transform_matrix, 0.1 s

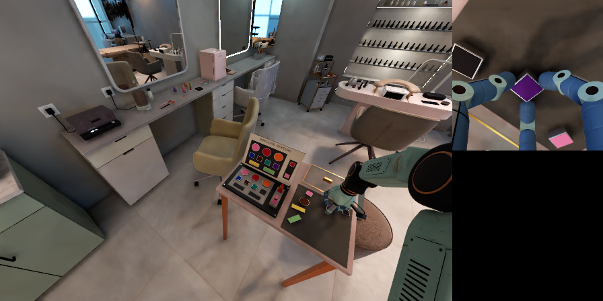R 507 -123 16, 0 0 -100, 2 100 0, 30, tips 0 -23 147, 19 11 147, -20 12 147. Base. Camera 50 235 689, 69 22 -69, 31 -95 0
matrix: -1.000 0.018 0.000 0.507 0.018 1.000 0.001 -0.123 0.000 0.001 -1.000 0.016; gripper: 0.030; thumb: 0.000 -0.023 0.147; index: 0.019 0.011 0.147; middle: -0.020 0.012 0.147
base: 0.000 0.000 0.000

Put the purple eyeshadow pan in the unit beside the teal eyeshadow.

matrix: -1.000 0.018 0.000 0.507 0.018 1.000 0.001 -0.123 0.000 0.001 -1.000 0.017; gripper: 0.013; thumb: 0.000 -0.012 0.142; index: 0.006 0.003 0.140; middle: -0.007 0.004 0.140
